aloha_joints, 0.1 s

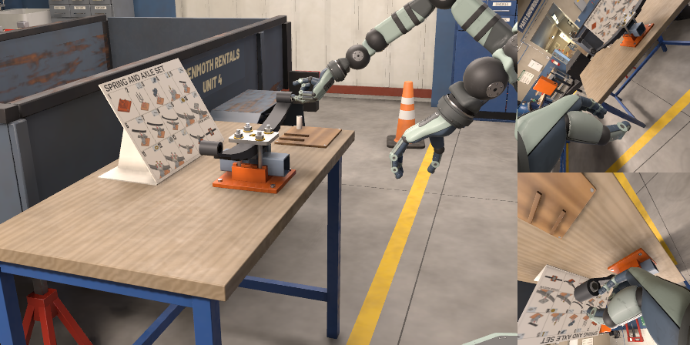R joints 139 12 -16 91 -25 8 -156, 682 -341 993, 96 -27 -4, 12 56 -82, 15, tips 12 20 104, 12 59 106, 6 36 62, -8 34 55. L joints 168 10 -44 116 -36 -22 -37, 432 380 999, 0 0 -100, -97 25 0, 40, tips 37 -22 103, 17 -75 105, 6 -75 107, -11 -74 102. Torso joints 634. Base. Camera 614 1465 1388, 10 -94 -34, -100 -9 -3
[2.925, 0.171, -0.771, 2.032, -0.631, -0.384, -0.654, 0.50, 0.037, -0.022, 0.103, 0.017, -0.075, 0.105, 0.006, -0.075, 0.107, -0.011, -0.074, 0.102, 2.427, 0.215, -0.285, 1.589, -0.444, 0.148, -2.726, 0.19, 0.012, 0.020, 0.104, 0.012, 0.059, 0.106, 0.006, 0.036, 0.062, -0.008, 0.034, 0.055, 0.634, 0.000, 0.000, 0.000]

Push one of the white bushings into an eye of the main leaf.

[2.925, 0.171, -0.771, 2.031, -0.631, -0.384, -0.653, 0.50, 0.037, -0.022, 0.103, 0.016, -0.074, 0.105, 0.006, -0.074, 0.107, -0.011, -0.075, 0.103, 2.429, 0.214, -0.285, 1.595, -0.444, 0.156, -2.728, 0.19, 0.013, 0.020, 0.104, 0.013, 0.059, 0.105, 0.006, 0.037, 0.062, -0.008, 0.033, 0.055, 0.634, 0.000, 0.000, 0.000]
